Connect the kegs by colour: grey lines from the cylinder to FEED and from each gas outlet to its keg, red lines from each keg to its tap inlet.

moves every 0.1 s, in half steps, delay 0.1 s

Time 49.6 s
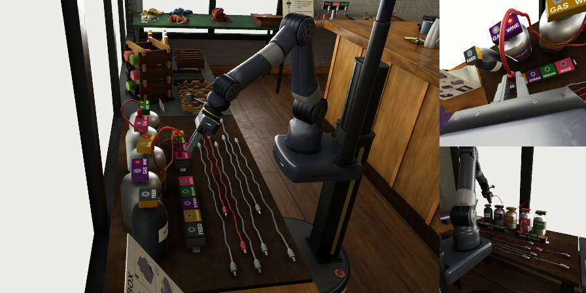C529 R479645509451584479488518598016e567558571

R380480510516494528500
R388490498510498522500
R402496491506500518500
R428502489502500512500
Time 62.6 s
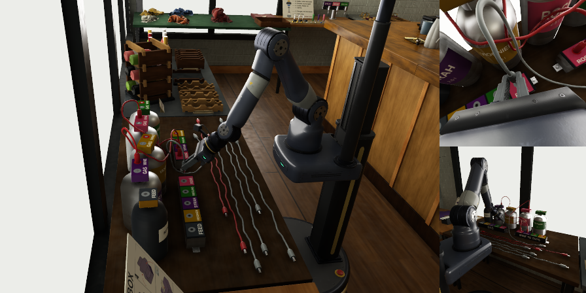C529 R475689551430571506508500600016e548570567

R500514502
R498530502
R498536502
R500532502
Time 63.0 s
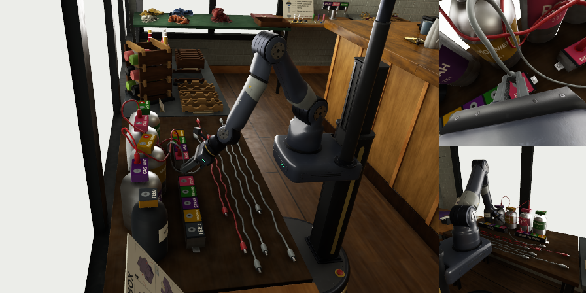C529 R475694551430571506508500600016e545574565

R502524502
R502518502
R502516500
R502516502
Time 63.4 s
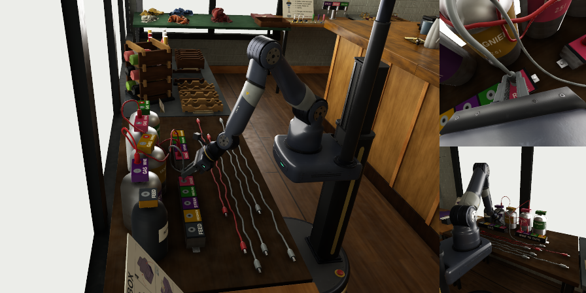C529 R475699551430571506508500600016e543577563

R500508502
hold
hold
R500512502
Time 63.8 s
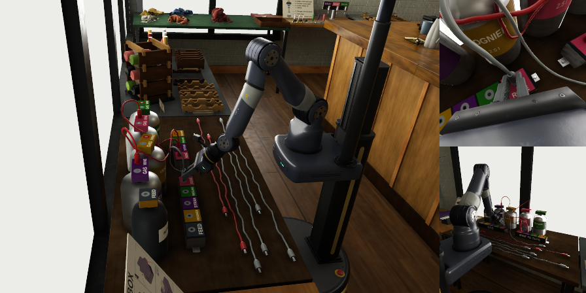C529 R475700551430571506508500600016e541578563

R500524502
R500532502
R500532502
R500536502
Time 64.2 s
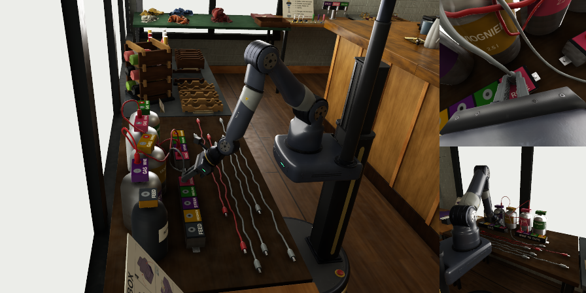C529 R475703551429570506508500600016e540581561

R498534502
R498536502
R498534502
R500520502
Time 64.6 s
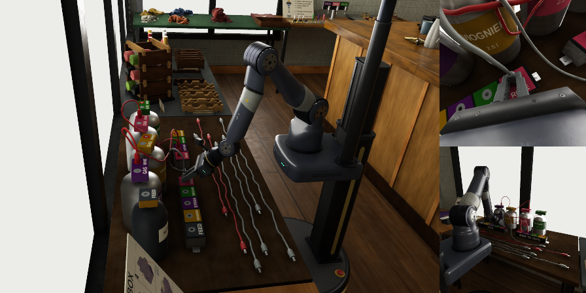C529 R475703551428569506508500600016e539582560

R500506502
R500500502
R500494502
hold
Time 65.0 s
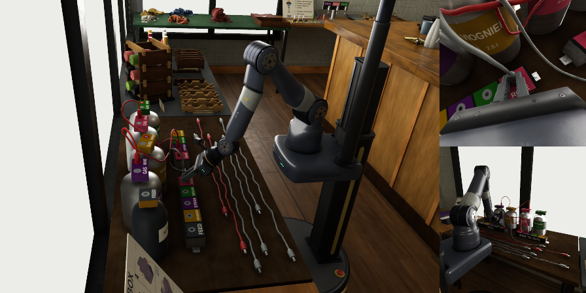C529 R475703551430571506508500600016e540581561

R500494502
hold
hold
R502498502
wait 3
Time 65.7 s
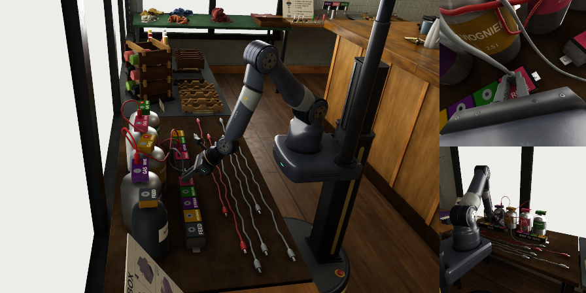C529 R475703551430571506508500600016e540580562

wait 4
R502498502500500500512
hold
hold
hold
R506494502
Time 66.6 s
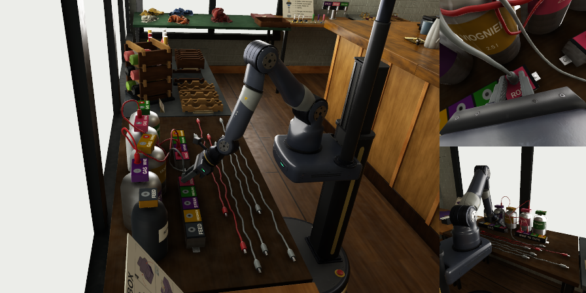C529 R475703551430571506508500600028e540580562

R522476500
R540454505504498500500
R556434521516486500500
R563426539530476498500
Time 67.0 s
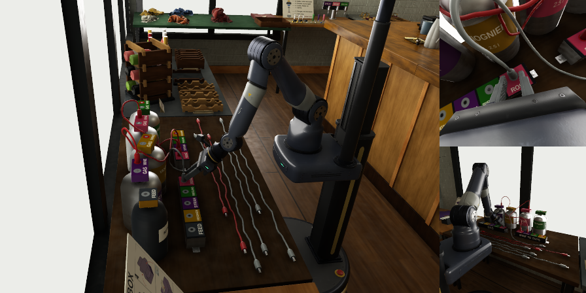C529 R479698551430571506507498600028e545576562

R561428555538470499500
R555434563542466499500
R551436567544466499500
R547440567546468497500
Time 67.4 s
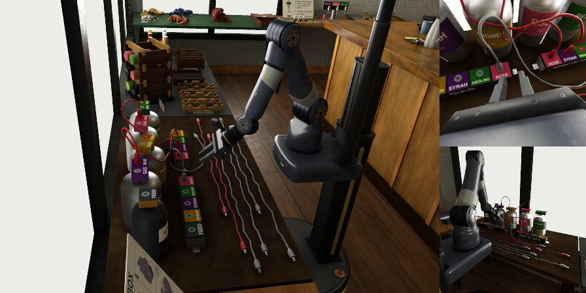C529 R492682561429570509485472595028e560561572

R535452568548470495500
R521468572548472493500
R503486576548476489500
R491500580550478487500
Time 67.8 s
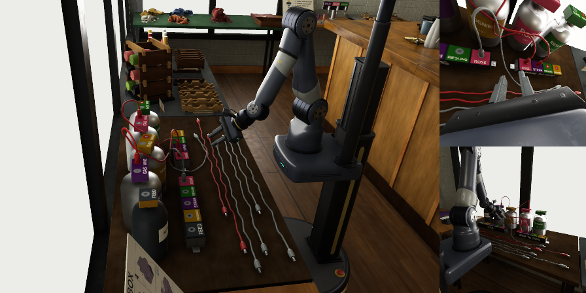C529 R500671576429568517463443574028e572554582

R485508580550480483500
R485508580550480481500
R485508582548480477500
R485510582546480475500
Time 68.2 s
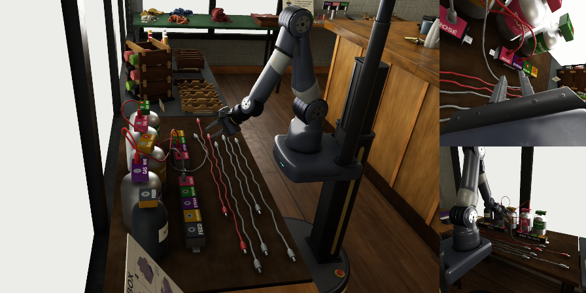C529 R497673596434568533443427537028e567555587

R485512582544480473500
R485520584544482469500
R485532582540482465500
R485544582537482462500
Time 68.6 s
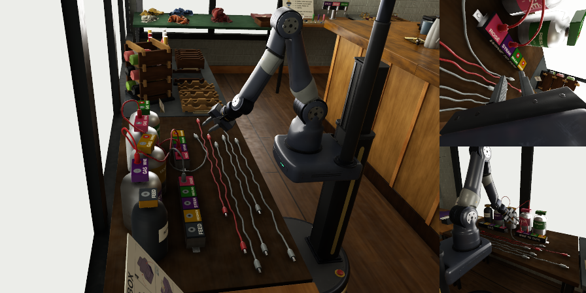C529 R494676612443568545426433508028e561557591

R485548586537480460500
R485548586535480458500
R485550588531480456500
R483552586529478458500
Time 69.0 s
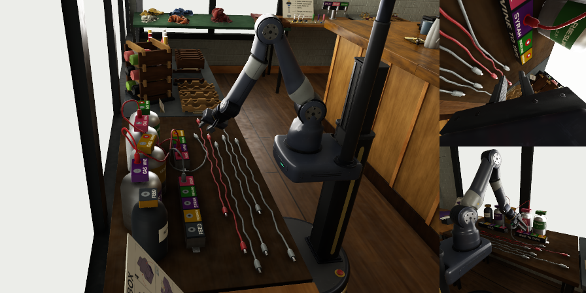C529 R491686631456570557410460481028e546565597

R483556578525480462500
R485556566518484466500
R489548544512488474500
R494536524506492484500
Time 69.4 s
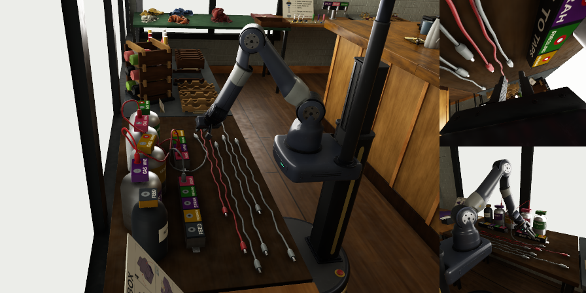C529 R487699648469570564407492463028e534577606

R496518510
hold
hold
hold
hold
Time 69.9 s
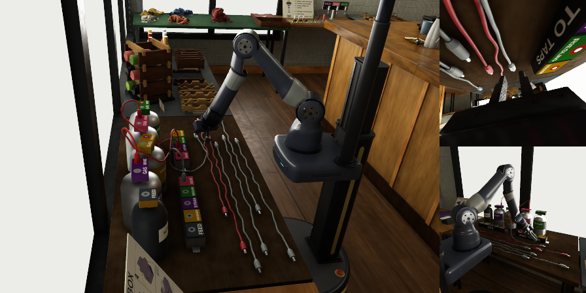C529 R486703651472571565408500460028e530582609

hold
R500500498
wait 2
R502500502500500500497
R498510516
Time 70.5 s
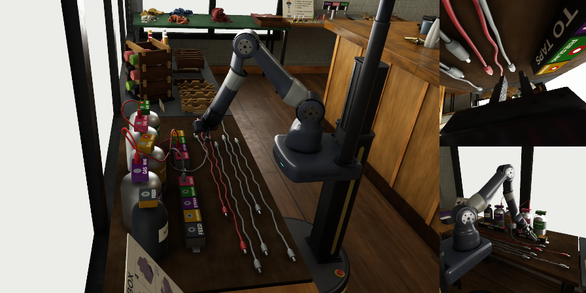C529 R486704651471571565408500460028e530582608

R492522530
R485534540
R485540542
R488536534
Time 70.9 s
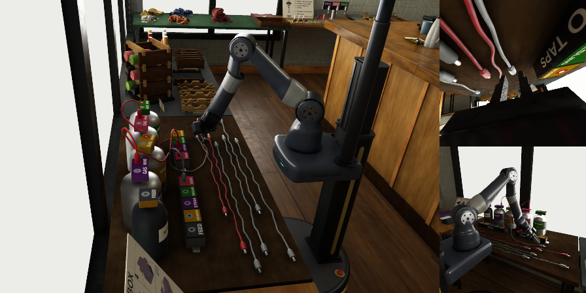C529 R483709658472571565408500460025e527586613

R492528522
R496516510502500500500
R500510504
hold
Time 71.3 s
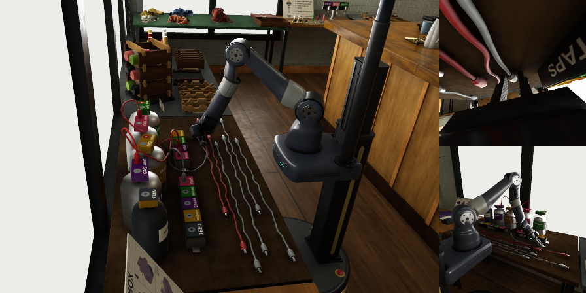C529 R481715662472570565408500460025e524593617

R502502500500500500475
hold
hold
R504502502
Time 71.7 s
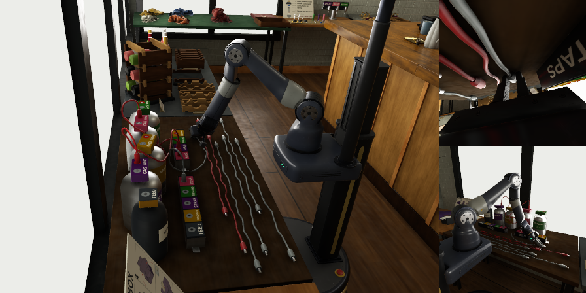C529 R481715662472570565408500460017e524593617

hold
hold
R506476498498504502500
R506448492494510508500
R506424470486522518500
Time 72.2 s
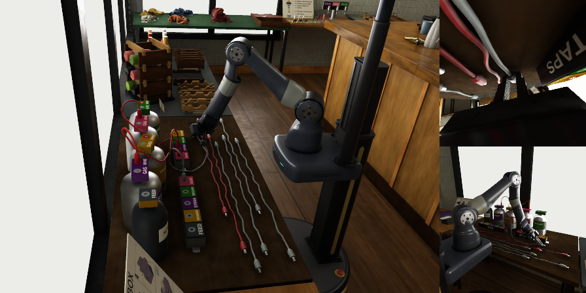C529 R482710661472571565407497463016e527588616

R509414450478534524500
R509416436474538528500
R509426434474536530500
R509428434472536530500
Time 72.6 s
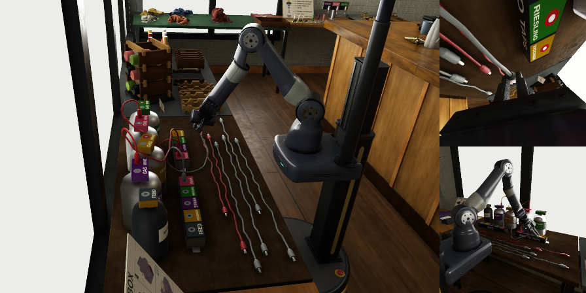C529 R483694650473576559404476487016e535576609

R509430436470536530500
R507432436468534530500
R507434438466534530500
R505434440466532528500
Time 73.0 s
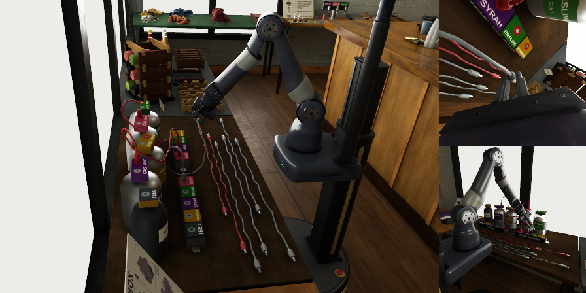C529 R484677634469582547415454524016e554561601

R505434440466532528500
R507434440464532528500
R507436440462530527500
R507438440462528525500
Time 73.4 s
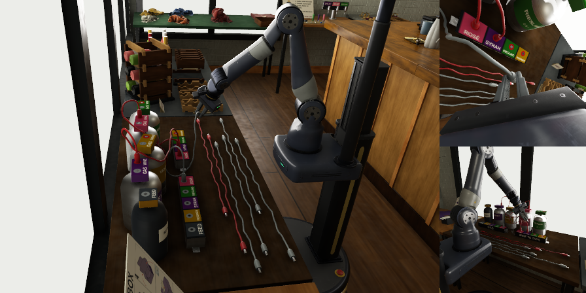C529 R485664622462586535432449552016e566555599

R501438440460528525500
R477444438460526523500
R449452435460524521500
R419462433460520519500
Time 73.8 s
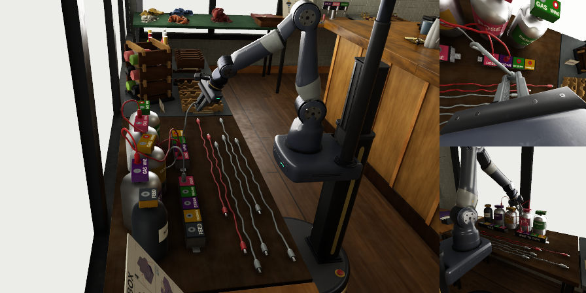C529 R482651609451585518455458579016e579551597

R401470435462516517500
R391474435462516515500
R389476435462516515500
R387478438464514516500
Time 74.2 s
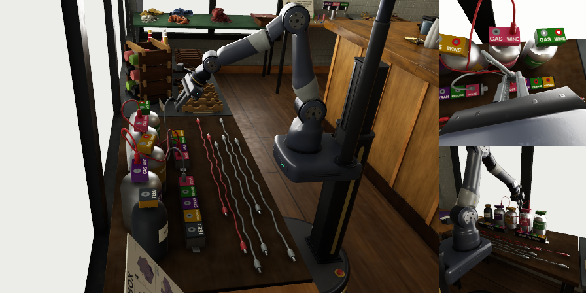C529 R460645594442582501471479593016e570553596

R389480445468512516500
R395490459474510514500
R404498475482506512500
R424502485490502510500
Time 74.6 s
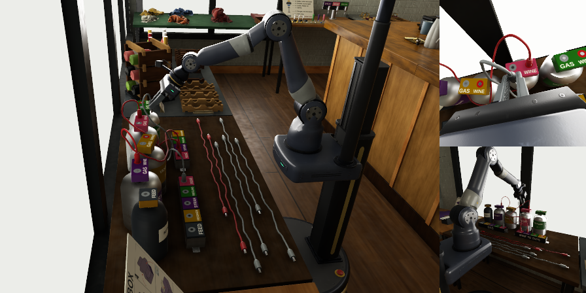C529 R437642583434574489481498598016e554560594

R450502493496502506500
R476502498498502504500
hold
hold
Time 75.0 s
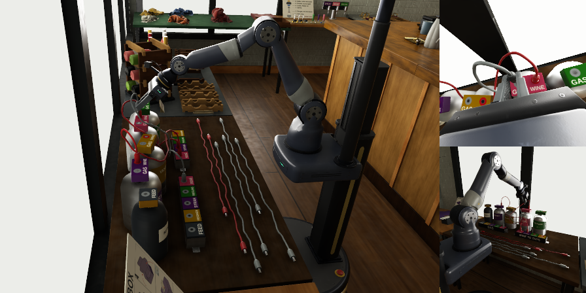C529 R427643581431571487482501598016e546566594

hold
R502498502
hold
R502498504
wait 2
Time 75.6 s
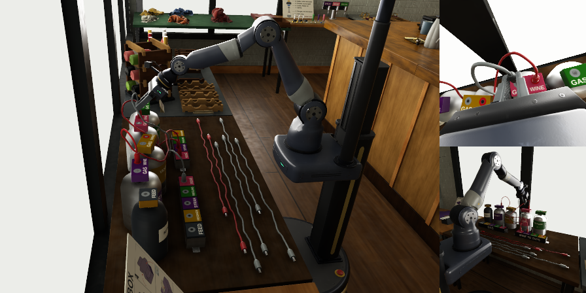C529 R427642582431571487482500598016e546566594

hold
R502514500
R502528498
R500536498
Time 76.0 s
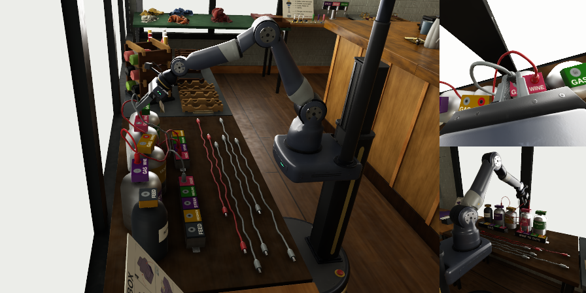C529 R427646581431571487482500598016e545567594

R502534500
R502526500
R502516500
R502514500
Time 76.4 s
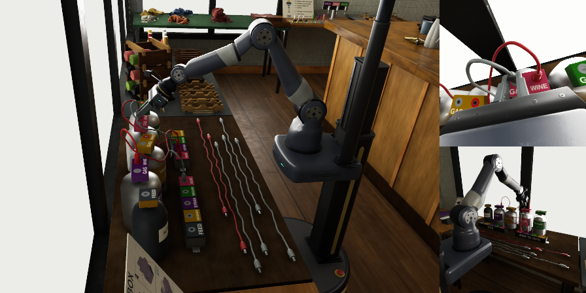C529 R427651581431571487482500598016e543568593

R502514500
R502510502
hold
hold
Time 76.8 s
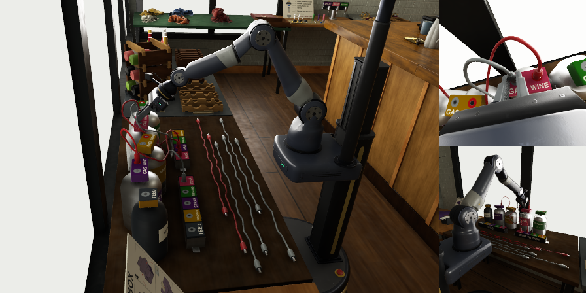C529 R427654581431571487482500598016e542569593

hold
R502512500
R502522500
R502530500
R502532500
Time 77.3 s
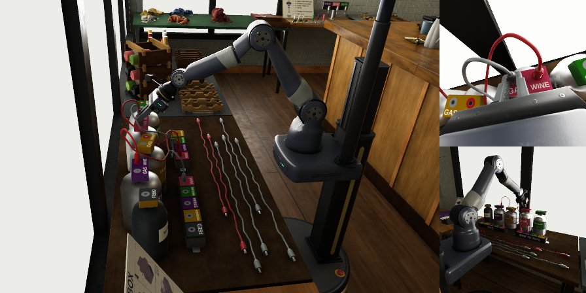C529 R427655581430571487482500598016e541570593

R500536500
R502534500
R502536500
R502534500
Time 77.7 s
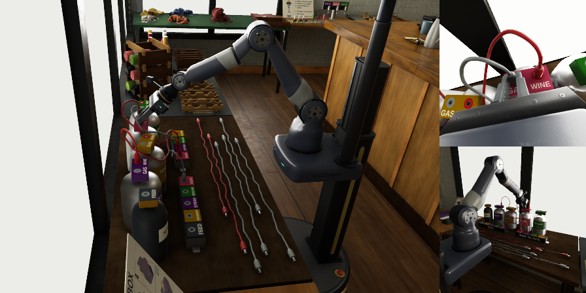C529 R427657581429569487482500598016e540570593

R502520500
R502506500
R502500500
R502494500
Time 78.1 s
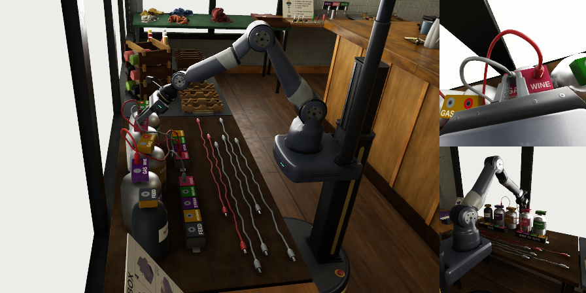C529 R427657581430570487482500598016e540570593

hold
hold
R502494500500500500512
hold
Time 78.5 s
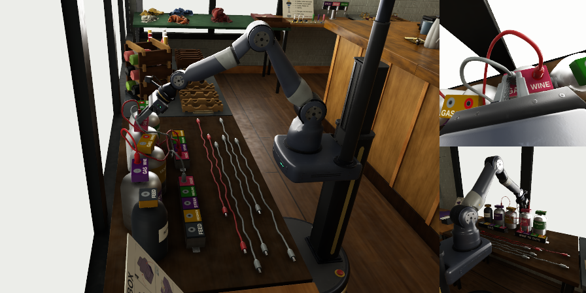C529 R427657581431571487482500598016e540570593

hold
hold
R512488504
R530470508
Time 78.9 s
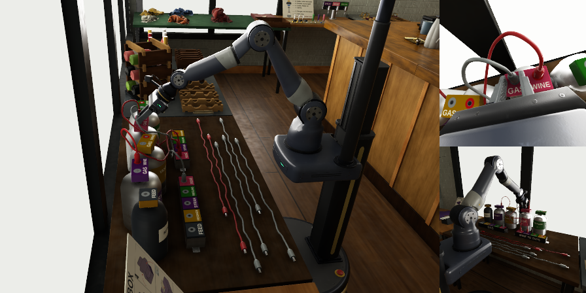C529 R427656581431571487482500598028e541570593

R560458517502496498500
R592462531508492494500
R611474542514488490500
R619488548518484486500
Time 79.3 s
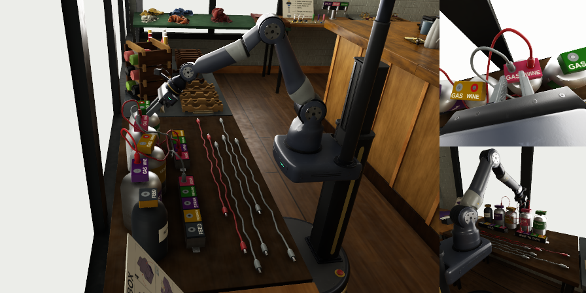C529 R439649585432573487479498598028e552562595

R623498552520482484500
R623502554520482484500
R623502556520482484500
R623502556522482482500
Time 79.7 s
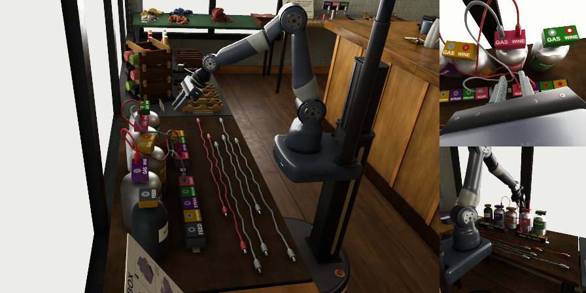C529 R465647596441580490466487593028e571553598

R603512565526480480500
R567528583532474476500
R529542596536470472500
R507550602538468473500
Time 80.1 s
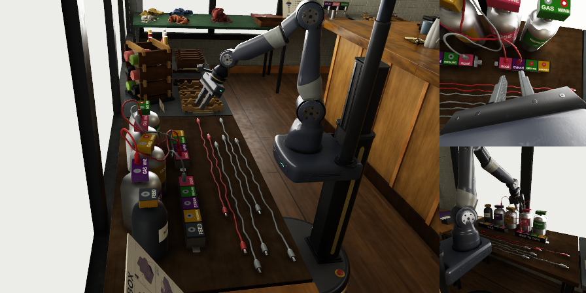C529 R486650610454589498449475583028e583550600

R499552604538466473500
R497550604538468473500
R495550604538468473500
R495554606540466473500
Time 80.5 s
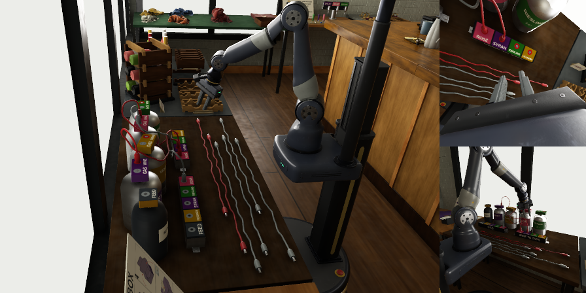C529 R487661632471595515426468559028e570554605

R495556608540468473500
R493562610538468475500
R490566612538468475500
R492570614538468475500
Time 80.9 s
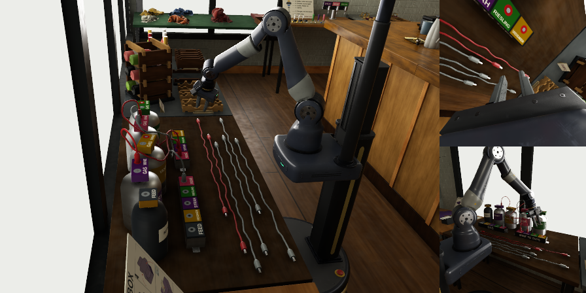C529 R486673655484592536409472530028e555562613

R490570612538468475500
R490570614538468475500
R491568602534470478500
R491568586530474482500
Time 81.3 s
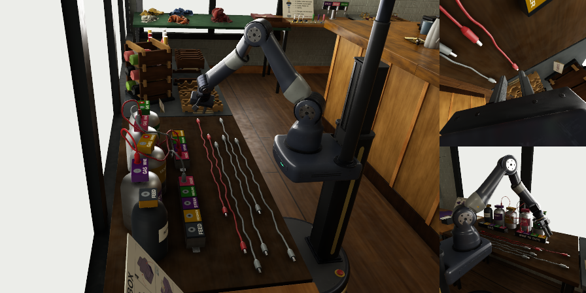C529 R485688680490581557401487501028e540575623

R493562566524480486500
R495548542514488490500
R498532522508494496500
hold
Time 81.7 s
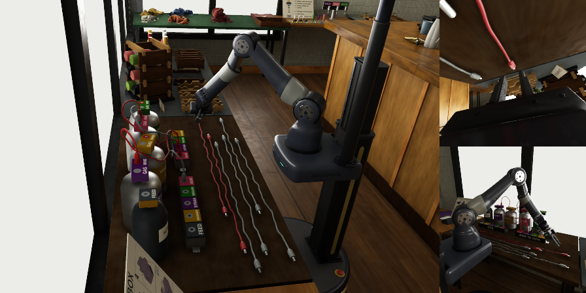C529 R483701694490572569401500485028e532589632

R500502500
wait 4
R502500498
hold
hold
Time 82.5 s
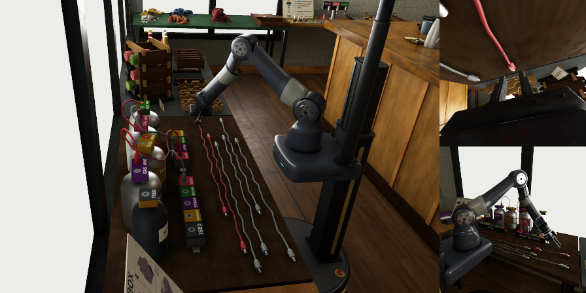C529 R483703695489571570401500484028e531591632

hold
R502512514500498500497
R502524530500494500500
R497536542
R495540546
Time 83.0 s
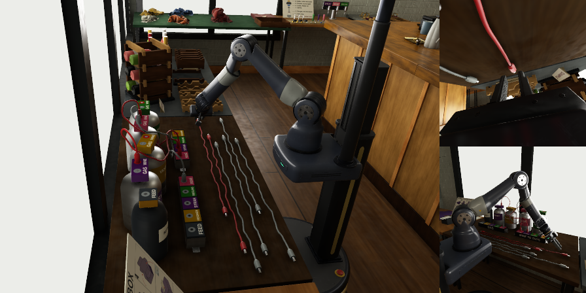C529 R483706698488571569402501482025e531593635

R494536534
R496526522
R498516510
R502510504
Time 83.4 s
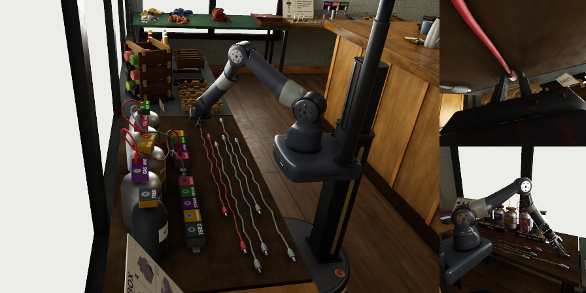C529 R482714706487571569402500482025e529601640

hold
R500502502500500500475
hold
hold
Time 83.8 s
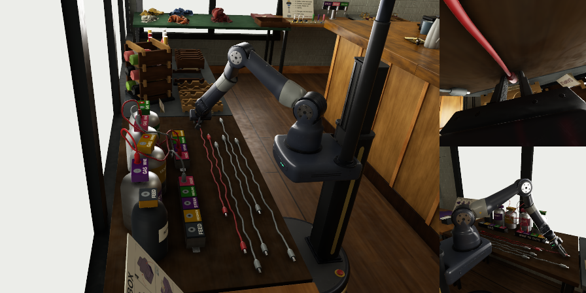C529 R482715706487571569402500481025e529602641

R504502500
hold
hold
R504476496496506502500
R504450490492512508500
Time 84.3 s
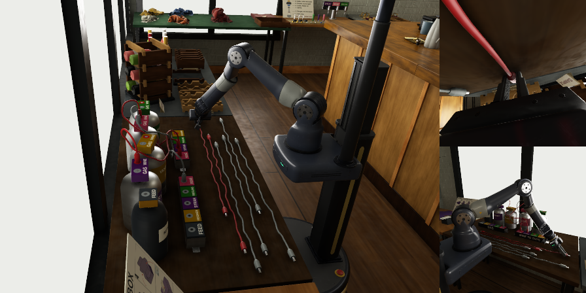C529 R481715707487571569402500481016e529602641

R500436472484520516500
R499440452474528520500
R495444438466532522500
R493450428462530523500
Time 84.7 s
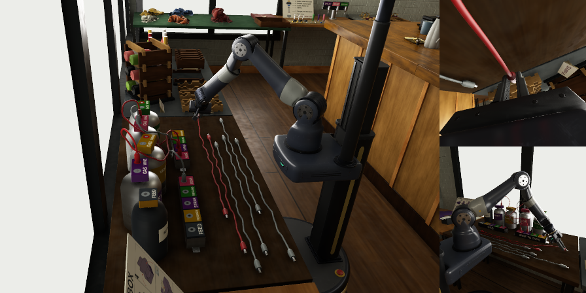C529 R481704701489578562401488497016e533591637

R493454428460528525500
R493454428458528525500
R493454428458528527500
R491456428456528527500
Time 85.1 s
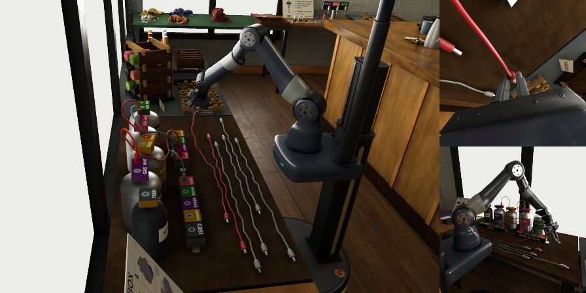C529 R479693685484590540407473524016e540579632

R491464430456526527500
R487472428454526527500
R485486424454524525500
R481498422452524523500
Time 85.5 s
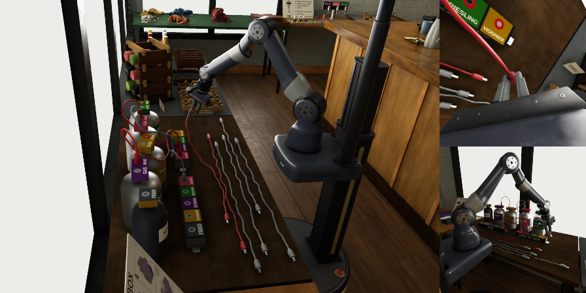C529 R477685670470594514421468552016e547572629

R481502420452524521500
R481504420452524521500
R479504420452524521500
R477504420454526519500
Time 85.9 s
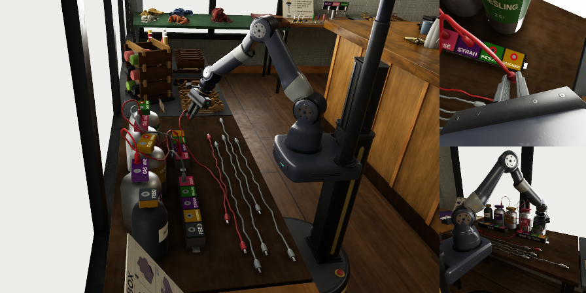C529 R472685653455588488438478575016e548571629

R471508430460524517500
R463512441468520516500
R459514459476514512500
R464512474484508508500
